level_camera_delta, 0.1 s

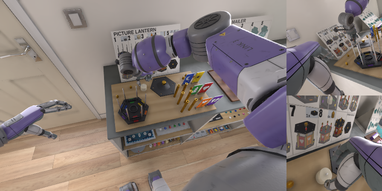R 3 503 455, 0 100 -1, 72 0 69, 48, tips 15 15 124, 24 78 125, 6 79 125, -10 40 66. L -312 409 170, 38 88 27, -34 40 -85, 96, tips 15 12 123, 21 -106 124, 4 -106 125, -13 -107 122. Base. Head -21 55. Camera 1402, 0 82 58, 100 0 0

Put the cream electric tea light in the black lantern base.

R500512499500500500501t500499500i500501500m500500500r500500500 L500500500 B500500500
